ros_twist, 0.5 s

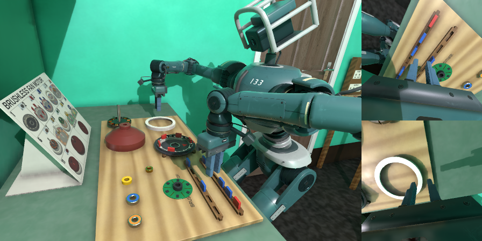R 387 -337 78, -1 1 -100, -1 -100 -1, 28. L 348 226 75, 0 0 -100, 94 35 0, 20. Base. Camera 611 671 431, -31 -87 -38, -95 31 5

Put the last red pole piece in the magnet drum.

right_twist: {linear: {x: 0.000, y: 0.000, z: 0.000}, angular: {x: 0.00, y: 0.00, z: 0.00}}
right_gripper: {position: 0.028}
left_twist: {linear: {x: -0.053, y: 0.158, z: -0.003}, angular: {x: 0.00, y: 0.00, z: -0.62}}
left_gripper: {position: 0.020}
cmd_vel: {linear: {x: 0.000, y: 0.000}, angular: {z: 0.000}}
